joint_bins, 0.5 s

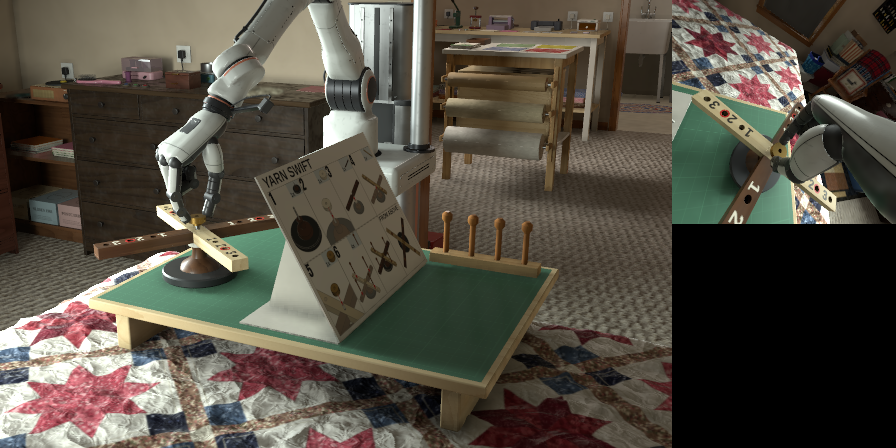R joints -3 32 87 -40 39 39, 778 -1 907, -4 1 -100, 90 -43 -4, 13, tips 23 43 176, 22 91 178, 9 64 89, -14 61 80, -31 60 72. Torso joints 470. Base. Camera 1986 886 1348, -86 -41 -30, -43 90 0

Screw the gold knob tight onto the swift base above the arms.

128 128 129 127 127 130 0 128 128 128 128 128 128 128 128 128 128 128 128 128 128 128 128 128 128 128
